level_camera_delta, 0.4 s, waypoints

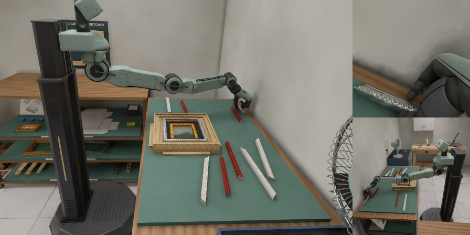R 447 578 1540, -1 94 34, 100 -1 7, 10, tips 20 35 148, 21 77 151, 8 52 90, -13 48 80. Base. Camera 614, 1 40 92, 100 -4 0

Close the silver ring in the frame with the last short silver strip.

R500500500500500500492t499505500i500492499m500500500r500500500 B500500500
